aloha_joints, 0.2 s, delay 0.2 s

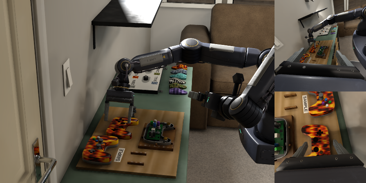R joints 3 86 53 34 133 -69 -65, 678 27 875, 3 49 -87, 100 -6 0, 88. L joints 74 7 16 107 47 97 21, 323 346 1132, 44 -86 -26, -86 -31 -40, 110. Torso joints 540. Base. Camera 358 1631 1700, 14 -91 -39, -99 -15 1
[1.298, 0.120, 0.279, 1.870, 0.825, 1.693, 0.359, 1.00, 0.059, 1.492, 0.918, 0.600, 2.315, -1.198, -1.139, 0.80, 0.540, 0.000, 0.000, 0.000]

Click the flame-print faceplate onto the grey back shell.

[1.298, 0.120, 0.279, 1.870, 0.825, 1.693, 0.359, 1.00, 0.067, 1.530, 0.913, 0.592, 2.304, -1.166, -1.146, 0.80, 0.540, 0.000, 0.000, 0.000]
